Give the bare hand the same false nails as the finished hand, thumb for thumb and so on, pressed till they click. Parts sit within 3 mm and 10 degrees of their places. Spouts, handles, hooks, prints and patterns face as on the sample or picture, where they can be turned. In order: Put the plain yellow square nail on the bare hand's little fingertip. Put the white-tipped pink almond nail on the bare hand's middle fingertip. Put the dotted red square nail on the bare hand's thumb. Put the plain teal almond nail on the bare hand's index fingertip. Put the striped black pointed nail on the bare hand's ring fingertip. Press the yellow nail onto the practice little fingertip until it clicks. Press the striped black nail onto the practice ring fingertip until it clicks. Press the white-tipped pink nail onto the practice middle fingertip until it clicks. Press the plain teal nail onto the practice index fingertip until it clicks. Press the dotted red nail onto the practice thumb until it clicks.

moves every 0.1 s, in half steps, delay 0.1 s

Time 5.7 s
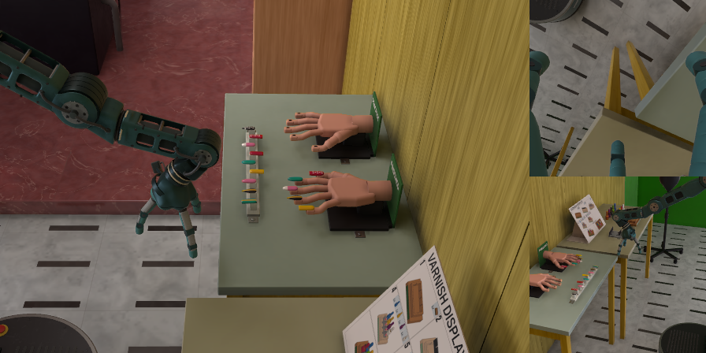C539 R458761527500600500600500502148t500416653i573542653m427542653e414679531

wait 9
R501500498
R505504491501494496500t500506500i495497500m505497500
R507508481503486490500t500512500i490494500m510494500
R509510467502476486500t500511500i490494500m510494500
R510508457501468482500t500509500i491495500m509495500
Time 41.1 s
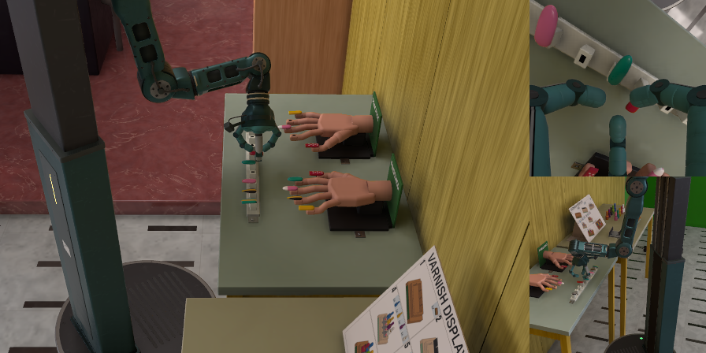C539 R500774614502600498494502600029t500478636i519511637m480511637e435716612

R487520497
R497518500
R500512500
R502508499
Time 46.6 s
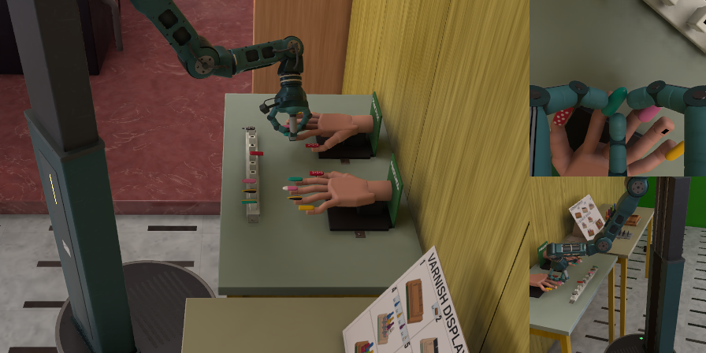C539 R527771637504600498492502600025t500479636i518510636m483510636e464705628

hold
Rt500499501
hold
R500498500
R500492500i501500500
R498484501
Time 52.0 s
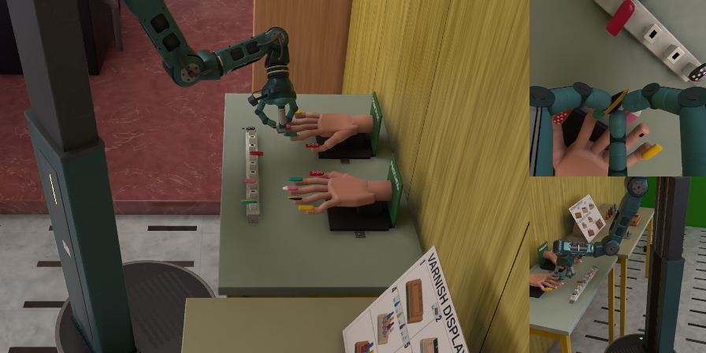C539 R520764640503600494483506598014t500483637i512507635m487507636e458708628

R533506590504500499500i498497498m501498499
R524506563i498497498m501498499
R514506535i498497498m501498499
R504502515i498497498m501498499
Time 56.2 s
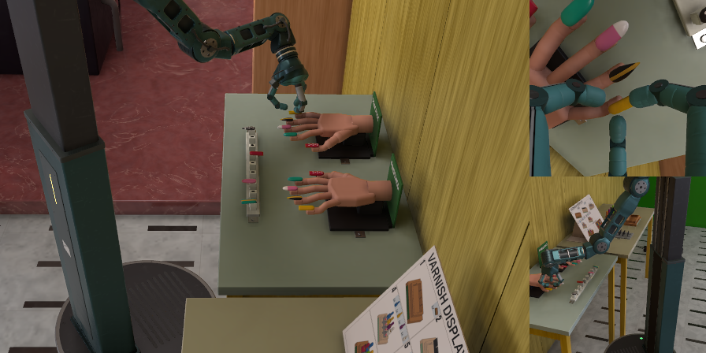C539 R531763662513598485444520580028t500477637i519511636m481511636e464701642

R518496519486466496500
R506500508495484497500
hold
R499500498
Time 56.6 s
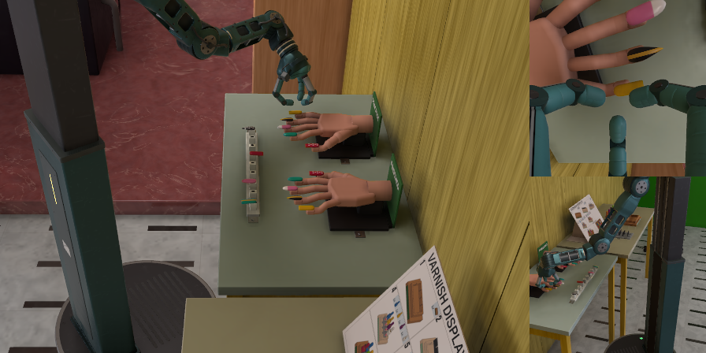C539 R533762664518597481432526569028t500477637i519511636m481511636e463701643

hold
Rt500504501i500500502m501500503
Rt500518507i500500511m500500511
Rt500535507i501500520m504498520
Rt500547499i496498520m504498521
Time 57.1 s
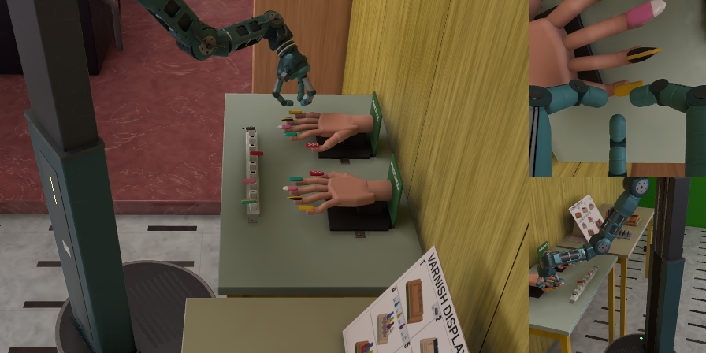C539 R533762664518597482433526569023t500488642i520512644m480511644e463701643

Rt500539492i495497513m505497513
Rt500522492
Rm505497500
Rt500501500i497498499m503498498
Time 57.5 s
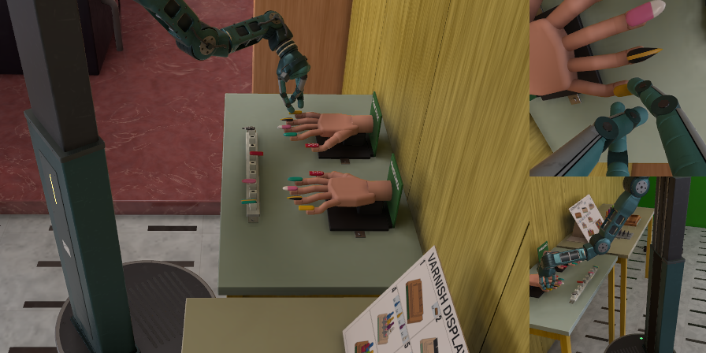C539 R533762664518597482433526569030t500531638i517510661m484509661e463701643

Rt500492505i495497492m507496491
Rt500483510i496498476m503498476
Rt500473513i502501459m497502460
Rt500476510i507504464m490506461
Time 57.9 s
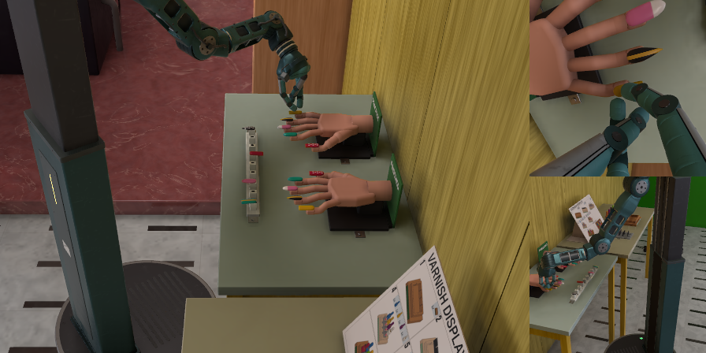C539 R533762664518597482433526569010t500522645i509505646m493504645e463701643

Rm493504477
Rt500486507i501501486m499501486
Rt500493502i502501494m498501496
Rt500496501
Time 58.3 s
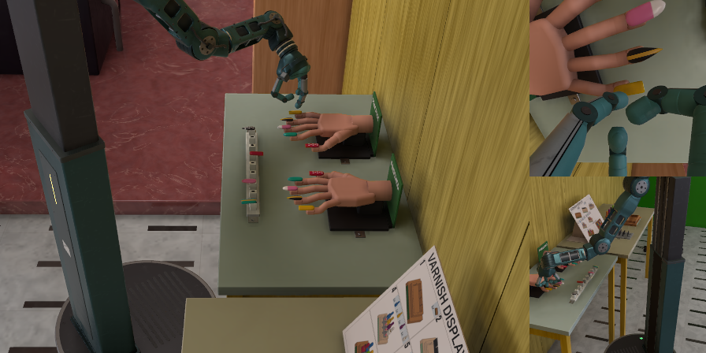C539 R533762664518597482433526569011t500504651i516509615m484509615e463701643

R500504500
R500512500
R500518500
R500522500
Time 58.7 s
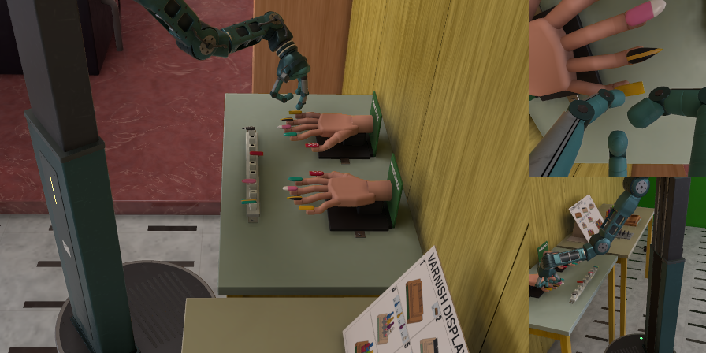C539 R533764664518597481433526569010t500500653i517510613m483510613e463700643

R500524500
R498534501
R497540503
R497538503t500498502
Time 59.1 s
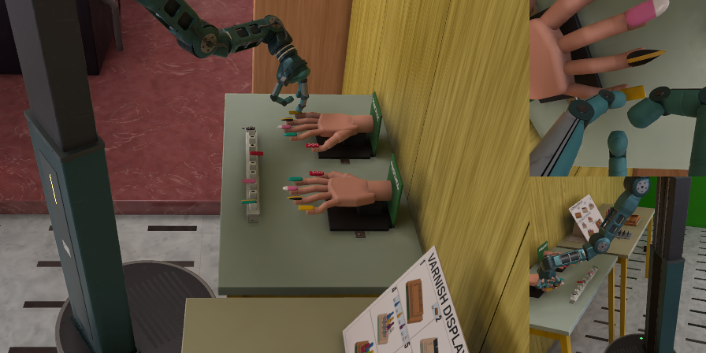C539 R534765663520596481433527569012t500502651i517510613m483510613e464699644

hold
Rt500497503
hold
R495524504t500496504
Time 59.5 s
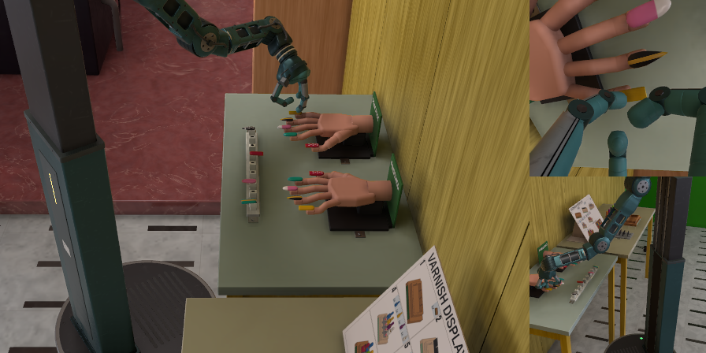C539 R534766663520596481434527570012t500502650i517510613m483510613e464699644

R495502504
R492486496t500496504
R485478482
R476478465t500501500
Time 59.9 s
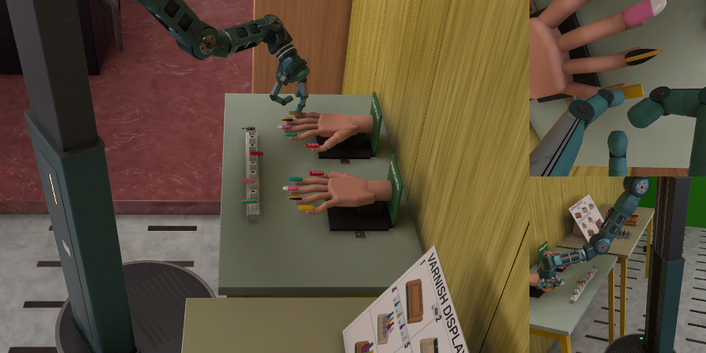C539 R533764664518597482433526569012t500498654i517510613m483510613e461702641

R465490451t500502498
R467502454
R481514474
R496520493
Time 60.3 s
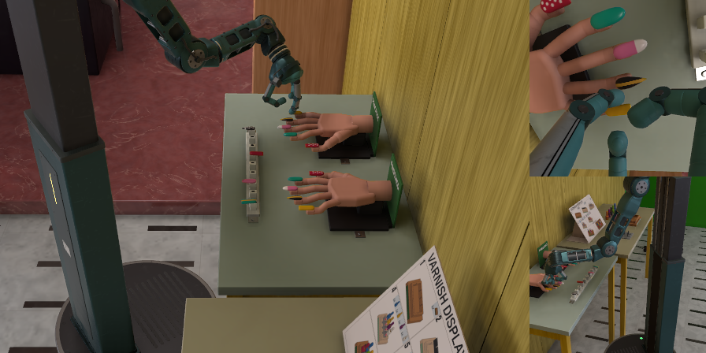C539 R526762655518597482433526569011t500500653i517510613m483510613e454708634

R500524500
R500528500
R498534501
R496538501
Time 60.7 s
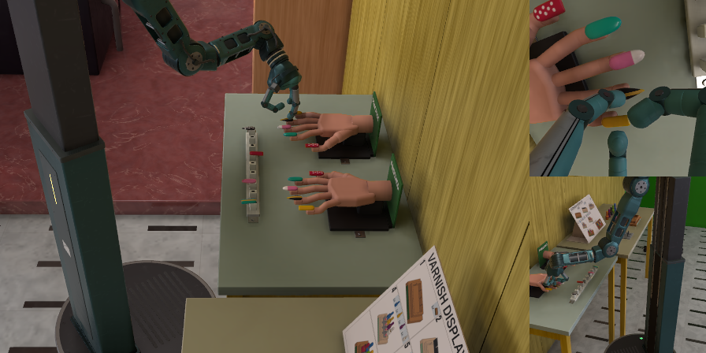C539 R527765654519596481433527569011t500501651i517510613m483510613e455707634

R495538504
Rt500499502
hold
hold
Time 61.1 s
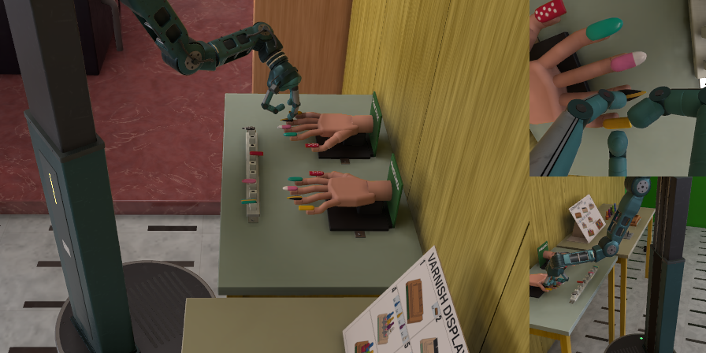C539 R527766654520596481434528570012t500502650i517510613m483510613e455707635

R495512504
R494492502t500498503
R494482489t500498503
R494476474t500498502
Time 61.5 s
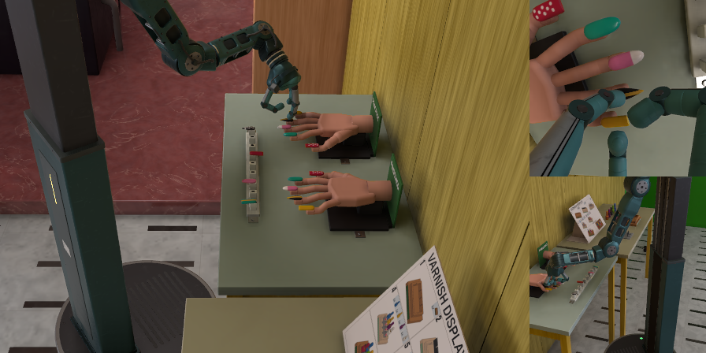C539 R526765654518597482433526569011t500500653i517510613m483510613e454708633

R490484456t500499500
R489496452t500501499
R492508465
R497516484t500501499
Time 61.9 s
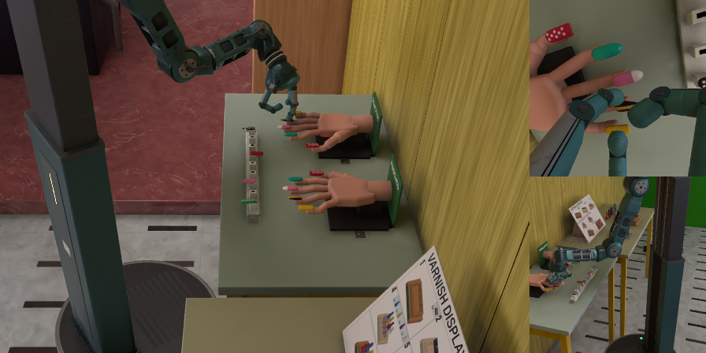C539 R524762646518597482433526569011t500499653i517510613m483510613e450711628

R503522497
R501526502
R500528500
R497538500
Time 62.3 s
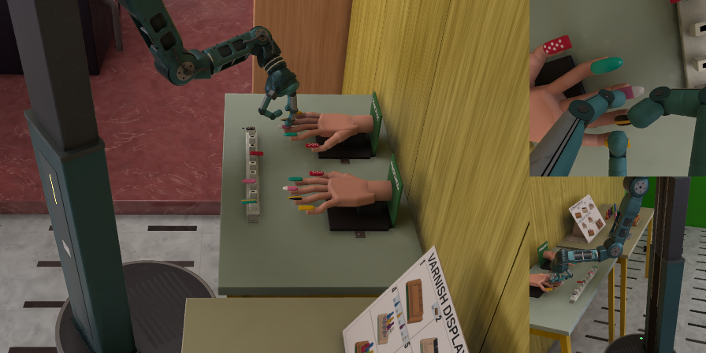C539 R525765645519596481433527569011t500501651i517510613m483510613e450711628

R497538503t500498502
Rt500498502
hold
hold
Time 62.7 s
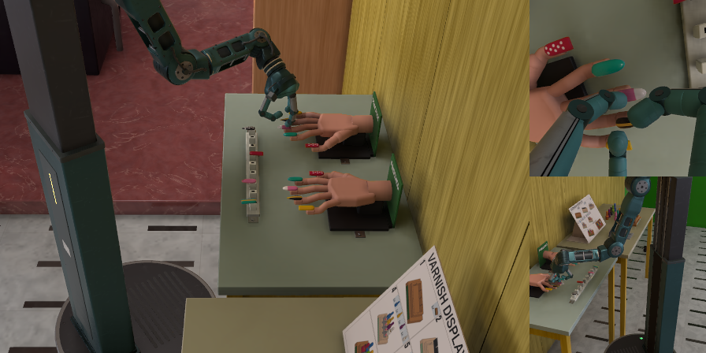C539 R525766644520596481434528569012t500503650i517510613m483510613e450711628

R495512504
R497490503t500498503
R504480489t500498503
R511476475t500498502
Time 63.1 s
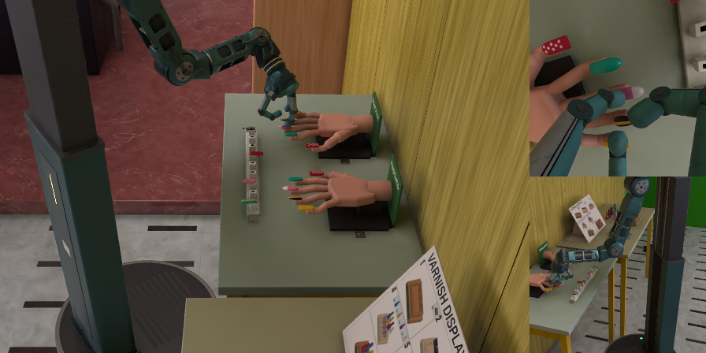C539 R525764645518597482433526569011t500500652i517510613m483510613e450711627

R512486459t500499500
R516496453t500501499
R513508466
R509516485
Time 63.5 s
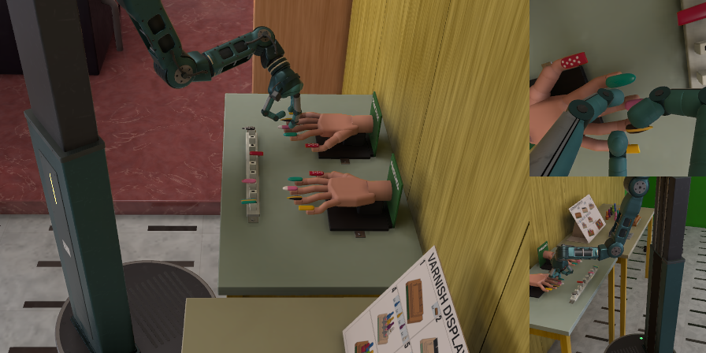C539 R528762637518597482433526569011t500500653i517510613m483510613e450712624

R503522497
R500524500
R500528500
R498538501
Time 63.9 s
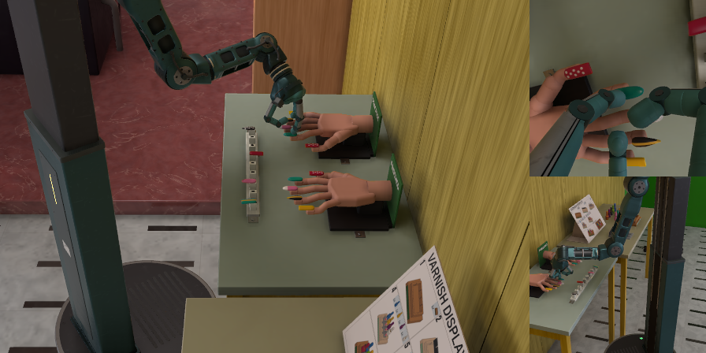C539 R529765635519596481433527569011t500501651i517510613m483510613e450712624

R497540503
hold
hold
hold
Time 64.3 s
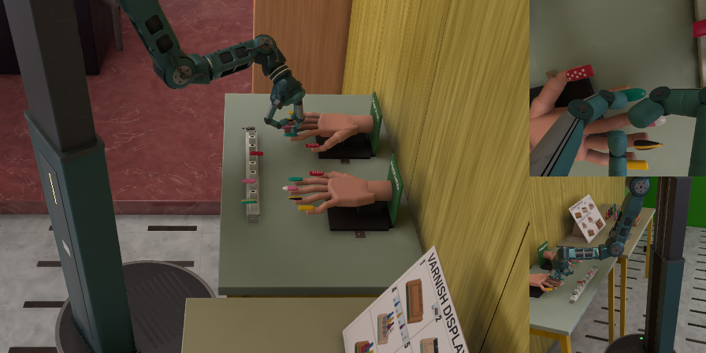C539 R529766635520596481434528569012t500503650i517510613m483510613e450711624

R494512505
R495492504
R507482496t500497503
R521478488
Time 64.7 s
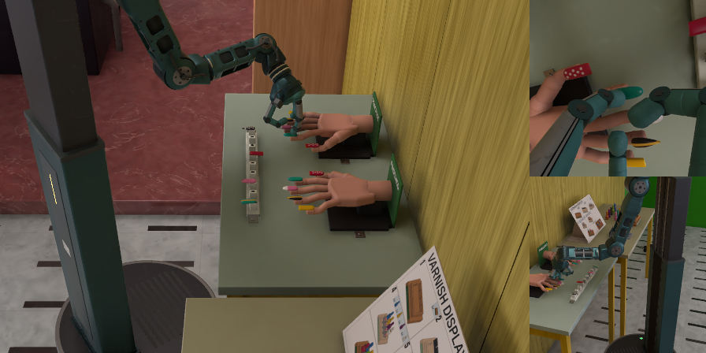C539 R529765636518597481433526569010t500500652i517510613m483510613e450712624

R539480475t500500501
R553488467t500502499
R559504464
R554520471
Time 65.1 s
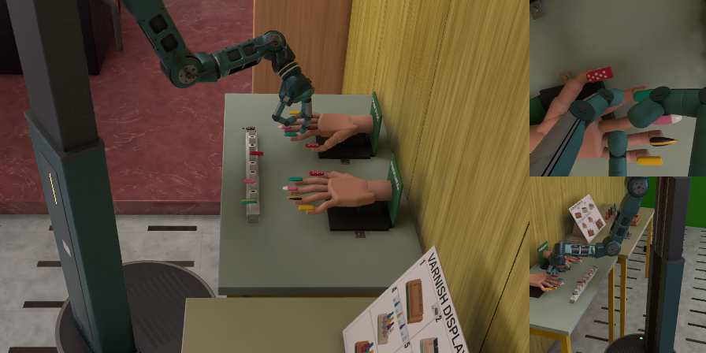C539 R537761630518597482433526569011t500500653i517510613m483510613e457709624

R536528481
R515526490
R502524496
R500522500
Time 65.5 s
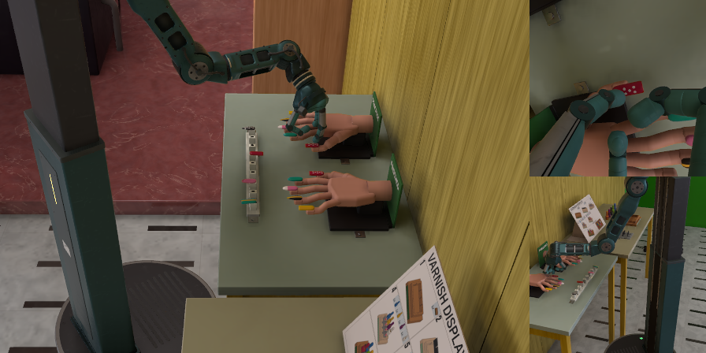C539 R544767627518597482433526569011t500500653i517510613m483510613e461708624

R500528500
R498540501
R497540503t500497502
hold
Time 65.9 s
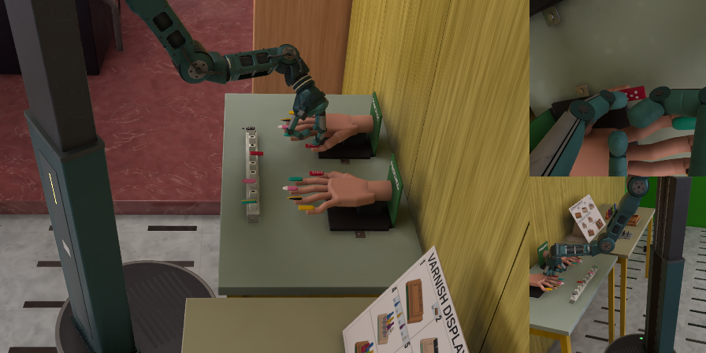C539 R545768626520596481433528569013t500504650i517510613m483510613e462707624

Rt500495503
hold
R494534505t500494504
R494514505t500495505
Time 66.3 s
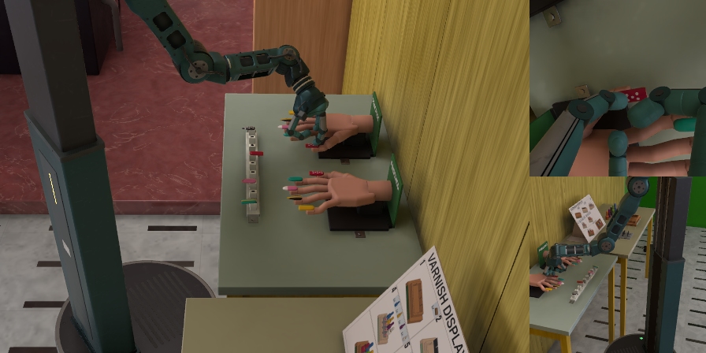C539 R545768626520596481433528569012t500503649i517510613m483510613e462707624

R494492505
R497470503t500495504
R497450500500500503500t500496503
R480442498505500506500t500501499
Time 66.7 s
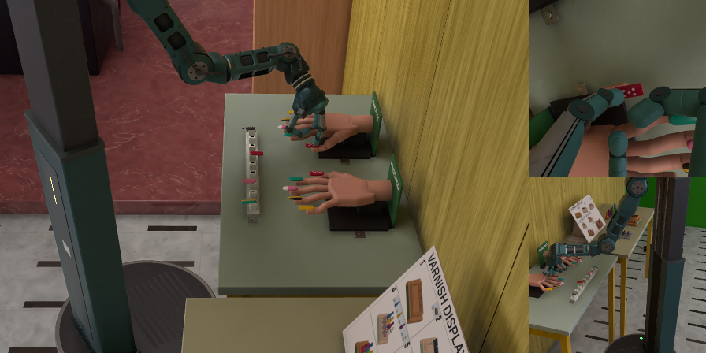C539 R544765627518597481433526569012t500497654i517510613m483510613e460708624

R459444498510500510500t500503498
R434448495513500513500
R415450495516500516500
R404458497516500516500
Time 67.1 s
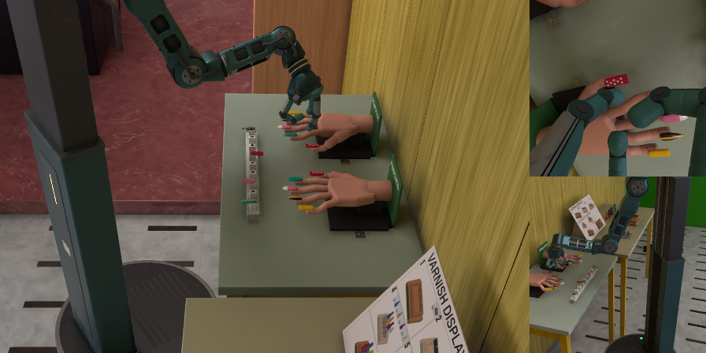C539 R534753626512599489431516571011t500499653i517510613m483510613e453711620

R404466497516500516500
R421478498511500514500
R445486496509500511500
R473494499
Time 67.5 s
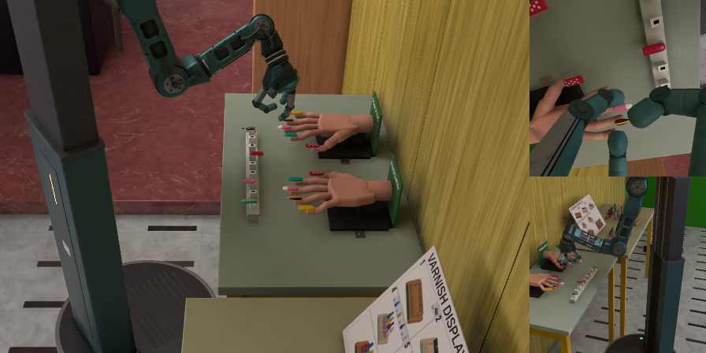C539 R516747626502600498430503572011t500500653i517510613m483510613e445714617

hold
hold
hold
hold
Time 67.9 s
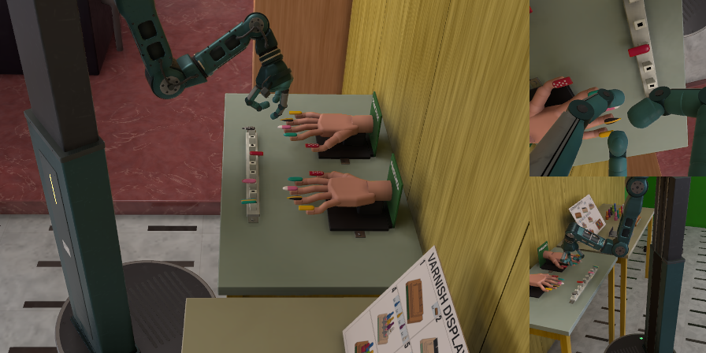C539 R514746626501600500430501572011t500500653i517510613m483510613e444714617

Rt500488504i503502511m497502511
Rt500462508i518510531m483510531
R500502500501500502500t500439506i541524539m459523539
Rt500435497i549529527m451528527
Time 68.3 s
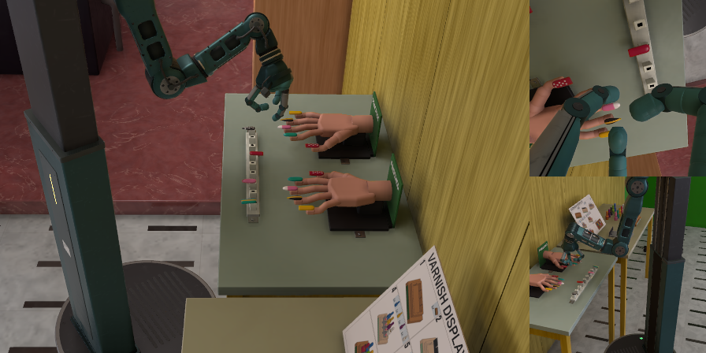C539 R514746626501600500430501572040t500476659i526515635m474515635e444714617

R500500500i536521510m464521510
Rt500474492i520512499m480512499
hold
hold
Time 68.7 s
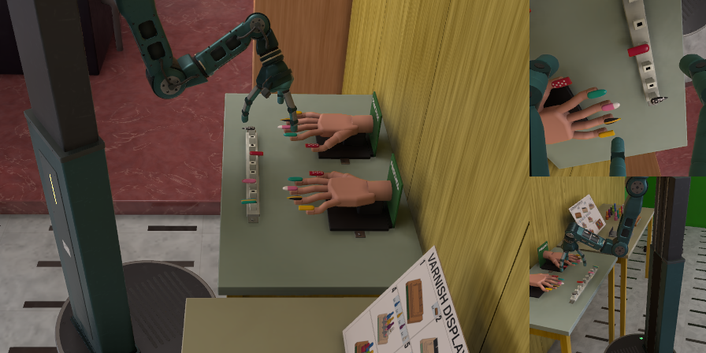C539 R514746626500600500430500572147t500419654i571541653m429541653e445714617

hold
hold
hold
hold
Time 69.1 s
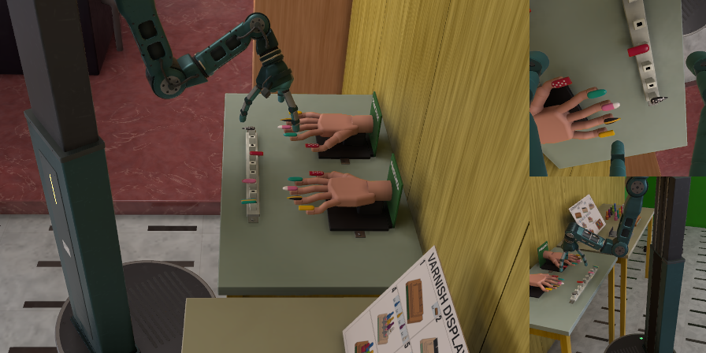C539 R514746626500600500430500572148t500415652i573542652m427542652e445714617

hold
hold
hold
hold
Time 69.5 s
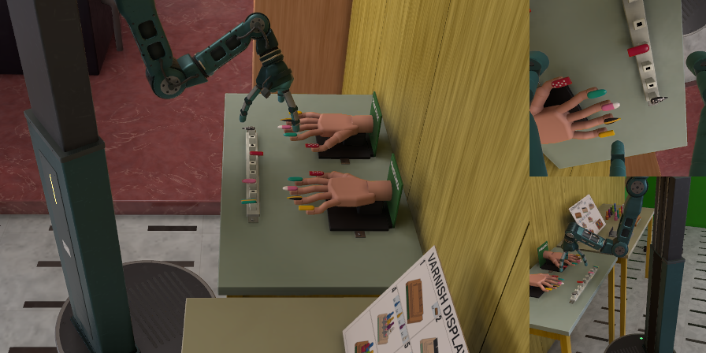C539 R514746626500600500430500572148t500415652i573542652m427542652e445714617

hold
hold
hold
hold
